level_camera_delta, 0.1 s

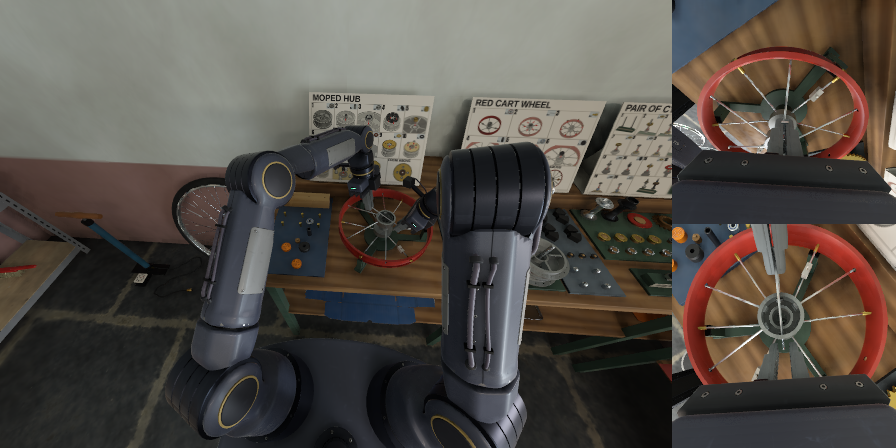R 200 583 448, -34 91 24, 58 0 82, 15. L 107 560 512, 24 96 -17, 57 0 82, 2. Base. Head 5 52. Camera 679, 0 79 61, 100 0 0

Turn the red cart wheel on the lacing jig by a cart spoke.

R500500500 L516505490500501499498 B500500500
